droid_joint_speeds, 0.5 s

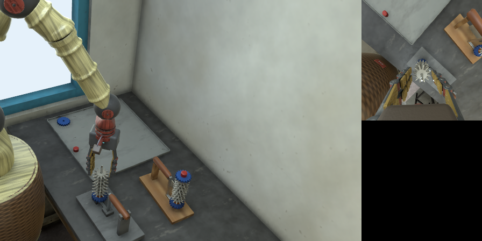R joints 25 -5 33 122 0 30 -73, 362 -154 188, -1 0 -100, 74 -67 -1, 59. Torso joints 290. Base. Camera -174 -1085 1295, 53 58 -62, 81 -56 17

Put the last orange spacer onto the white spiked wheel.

[-0.01, -0.06, -0.06, 0.01, 0.00, 0.11, 0.01, 0.51, 0.000, 0.000, 0.000, 0.000]
